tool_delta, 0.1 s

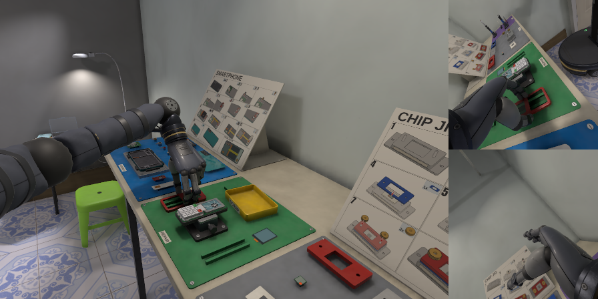R 229 122 -7, 25 -9 96, 87 -41 -27, 96, tips 15 -12 123, 21 106 124, 4 106 125, -13 107 122, -28 104 102. L -99 386 632, 1 100 0, -58 1 81, 39, tips 15 -18 125, 24 -71 125, 7 -74 125, -10 -43 56, -22 -42 51. Camera 406, 0 38 93, 100 -1 0

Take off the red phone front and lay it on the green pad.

R500500501500500500500 L499500505499501500505t500502499i500496500m500496500r500500500l500500500
